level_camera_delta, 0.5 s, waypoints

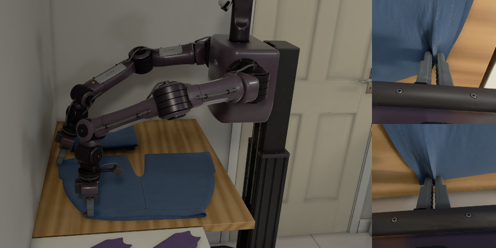R -455 797 1544, -34 94 -7, 19 0 -98, 3. L -264 798 1200, 0 100 0, 19 0 -98, 6. Base. Camera 813, 2 37 93, 100 -6 0

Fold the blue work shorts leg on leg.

R504492500501499499499 L500497500500500502501 B500500500
